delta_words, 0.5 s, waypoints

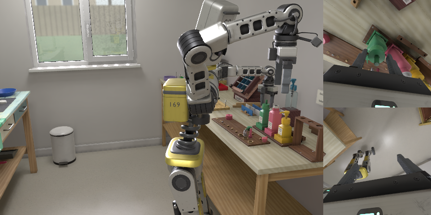R 368 204 920, 0 100 0, -18 0 -98, 110. L 639 519 1791, 0 100 0, 56 0 -83, 55. Base. Camera 1534, 0 28 96, 100 1 0

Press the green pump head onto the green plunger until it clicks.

R right 0 L left 18 up 47 near 5 ccw 1 B500500500
